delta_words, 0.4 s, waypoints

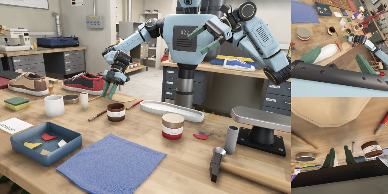R -178 313 892, -30 79 -53, 87 0 -49, 30. L 212 50 819, -81 59 1, -28 -40 87, 110. Camera 359, 1 33 94, 100 -3 0

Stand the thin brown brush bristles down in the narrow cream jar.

R right 12 down 10 near 79 ccw 4 L right 0
